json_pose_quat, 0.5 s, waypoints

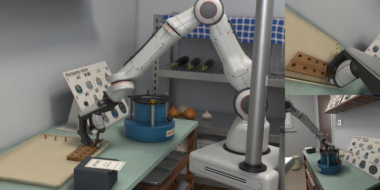R 575 301 26, 1 -6 -100, 98 20 0, 19, tips 22 46 176, 34 87 178, 9 85 178, -14 57 88, -30 57 79. Base. Camera -789 1433 607, 68 -70 -21, -72 -70 2
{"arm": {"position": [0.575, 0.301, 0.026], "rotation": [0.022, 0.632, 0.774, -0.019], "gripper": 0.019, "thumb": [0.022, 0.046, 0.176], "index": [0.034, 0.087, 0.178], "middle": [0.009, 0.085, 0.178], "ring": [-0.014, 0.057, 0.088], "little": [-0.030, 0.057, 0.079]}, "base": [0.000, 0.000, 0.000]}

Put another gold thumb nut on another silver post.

{"arm": {"position": [0.575, 0.300, 0.034], "rotation": [0.020, 0.630, 0.776, -0.018], "gripper": 0.004, "thumb": [0.022, 0.053, 0.175], "index": [0.033, 0.083, 0.177], "middle": [0.009, 0.082, 0.177], "ring": [-0.015, 0.058, 0.081], "little": [-0.030, 0.059, 0.074]}}
